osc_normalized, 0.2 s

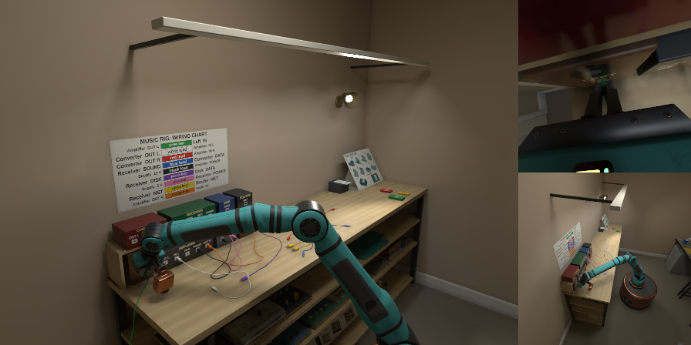R 945 429 50, 53 -9 -84, -16 -99 0, 10. Camera -101 1122 733, 55 -80 -24, -82 -57 -1

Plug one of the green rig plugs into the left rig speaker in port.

[-0.006, 0.006, 0.005, 0.004, 0.003, 0.001, 1.00]
